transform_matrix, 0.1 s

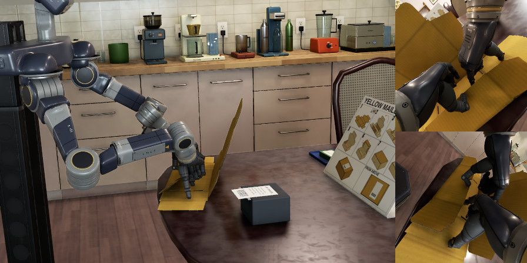R 498 -116 763, 12 0 -99, 0 100 0, 72, tips 14 -13 122, 15 105 124, 6 44 74, -10 40 66, -21 39 60. L 488 -36 798, 16 -3 -99, -97 21 -16, 26, tips 16 -18 106, 16 -76 108, 6 -44 74, -10 -40 66, -21 -39 59. Base. Camera 701 -1775 1368, -10 97 -24, 99 9 -4
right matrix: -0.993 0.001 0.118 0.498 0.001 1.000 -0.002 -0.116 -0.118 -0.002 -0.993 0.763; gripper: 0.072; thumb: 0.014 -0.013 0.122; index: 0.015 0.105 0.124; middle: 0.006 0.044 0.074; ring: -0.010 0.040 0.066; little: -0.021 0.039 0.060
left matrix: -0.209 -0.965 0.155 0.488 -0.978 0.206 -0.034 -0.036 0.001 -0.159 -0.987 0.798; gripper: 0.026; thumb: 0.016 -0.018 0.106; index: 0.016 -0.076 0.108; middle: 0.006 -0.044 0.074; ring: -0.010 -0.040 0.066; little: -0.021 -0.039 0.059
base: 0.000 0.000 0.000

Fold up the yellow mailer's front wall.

right matrix: -0.994 -0.003 0.105 0.496 -0.006 0.999 -0.033 -0.117 -0.105 -0.034 -0.994 0.749; gripper: 0.057; thumb: 0.016 -0.008 0.123; index: 0.017 0.091 0.127
left matrix: -0.209 -0.967 0.148 0.494 -0.978 0.207 -0.031 -0.033 0.000 -0.151 -0.989 0.787; gripper: 0.025; thumb: 0.015 -0.019 0.105; middle: 0.006 -0.044 0.075
